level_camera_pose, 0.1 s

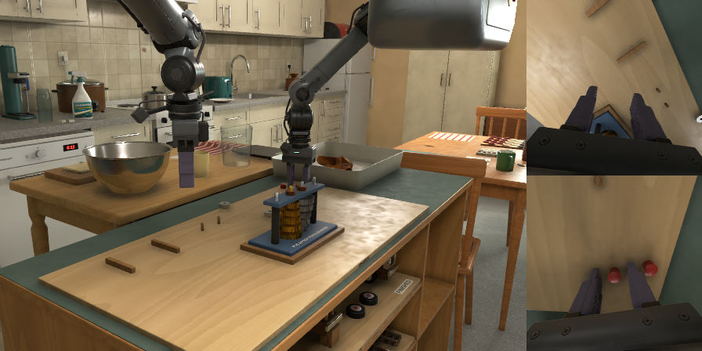R 113 396 1446, 0 100 0, -94 0 35, 37. L -153 247 946, 0 100 0, -17 0 99, 48. Base. Camera 425, 0 25 97, 100 -1 0
R528599612500600500406500535037 L462562487500600500483500599048 B500500500

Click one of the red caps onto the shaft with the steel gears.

R528599612500600500406500535007
